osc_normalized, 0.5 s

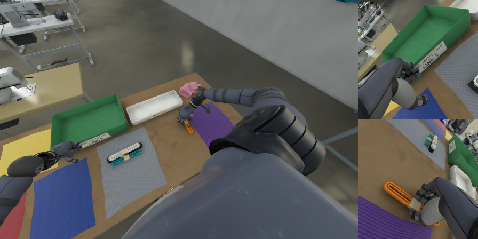R 414 -361 24, 0 0 -100, 23 97 0, 22, tips 16 28 124, 21 65 125, 4 64 125, -13 63 121, -28 62 109. L 577 222 102, 0 0 -100, -94 34 0, 44, tips 15 -18 124, 21 -77 126, 4 -76 125, -13 -77 122, -27 -79 109. Base. Head -40 56. Camera 105 -46 699, 43 -36 -83, -64 -77 0

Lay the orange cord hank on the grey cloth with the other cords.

[0.039, 0.389, 0.284, 0.048, -0.026, -0.373, 0.86, 0.000, 0.000, 0.000, 0.000, 0.000, 0.000, 0.000, 0.000, 0.000, 0.000, 0.000, 0.000, 0.000, 0.000, 0.000, 0.000, 0.000, 0.000, 0.000, 0.000, 0.000, 0.08, 0.000, 0.000, 0.000, 0.000, 0.000, 0.000, 0.000, 0.000, 0.000, 0.000, 0.000, 0.000, 0.000, 0.000, 0.000, 0.000, 0.000, 0.000, 0.000, 0.000]
